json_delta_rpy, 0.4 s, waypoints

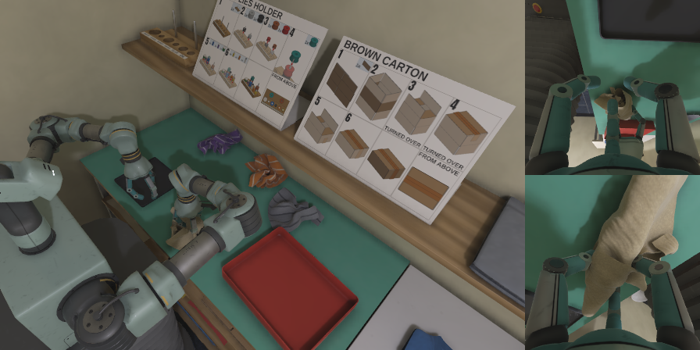R 422 62 44, 0 0 -100, -98 -20 0, 29, tips 0 -31 147, 14 13 143, -13 12 142. L 373 238 101, 2 -29 -96, 83 54 -15, 39, tips 0 27 146, 24 -14 147, -24 -14 147. Base. Camera 47 -579 1043, 53 46 -71, 70 -71 6

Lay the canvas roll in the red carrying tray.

{"right": {"position": {"x": 26.1, "y": -8.3, "z": 36.9}, "rotation": {"roll": 1.3, "pitch": -9.6, "yaw": -3.0}, "grip": 0.09, "thumb": {"thumb_x": 0.0, "thumb_y": 16.3, "thumb_z": -6.0}, "index": {"index_x": -6.5, "index_y": -8.8, "index_z": -3.9}, "middle": {"middle_x": 4.1, "middle_y": -7.5, "middle_z": -2.8}}, "left": {"position": {"x": -0.1, "y": 0.1, "z": 0.0}, "index": {"index_x": -0.5, "index_y": 0.2, "index_z": -0.1}, "middle": {"middle_x": 0.5, "middle_y": -0.3, "middle_z": -0.1}}, "base": {"forward": 0.1, "left": 0.1, "turn_left": 0.0}}
